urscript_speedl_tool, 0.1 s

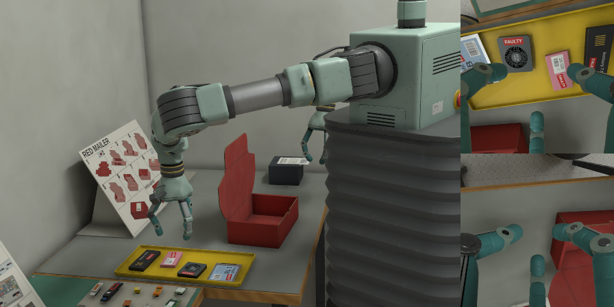R 252 570 1864, -16 97 -18, -71 -24 -67, 38, tips 0 -27 146, 23 13 147, -23 14 146. L -167 622 1471, 1 100 0, -100 1 -6, 73, tips 0 45 147, 38 -22 147, -39 -23 147. Base. Camera 1520, -1 28 96, 100 5 0

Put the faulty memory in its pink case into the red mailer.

speedl(in_tool([0.000, 0.000, 0.000, 0.00, 0.00, 0.00]), a=5) # right
rq_move(187) # right
set_thumb([0.000, 0.000, 0.000]) # right
set_index([0.000, 0.000, 0.000]) # right
set_middle([0.000, 0.000, 0.000]) # right
speedl(in_tool([-0.091, 0.040, 0.077, 0.00, 0.00, 0.55]), a=5) # left
rq_move(123) # left
set_thumb([0.000, 0.000, 0.000]) # left
set_index([0.000, 0.000, 0.000]) # left
set_middle([0.000, 0.000, 0.000]) # left
set_base([0.000, 0.000, 0.00])
